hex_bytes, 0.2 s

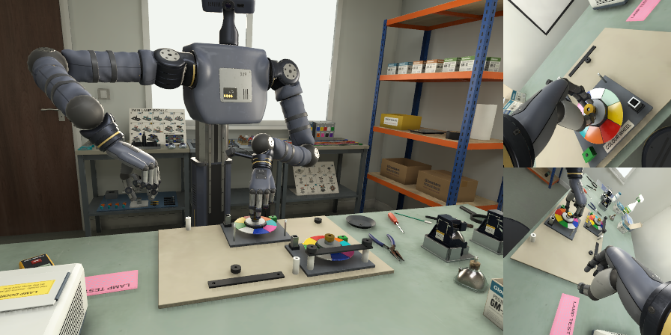R -253 256 712, 0 100 0, 99 0 15, 14, tips 15 27 124, 15 68 125, 6 44 74, -10 40 66, -21 39 60. L 24 367 896, 0 100 0, 2 0 100, 17, tips 15 -31 124, 24 -62 125, 6 -65 125, -10 -40 61, -21 -40 56. Base. Camera 444, 1 24 97, 100 -3 0

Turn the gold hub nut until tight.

800800800800800800DB28008008008008008008008008008008008008008008007FC7FD8018007FFAA5FB480C7F58008008008008008008008017FA7E07FC8007F2800800800
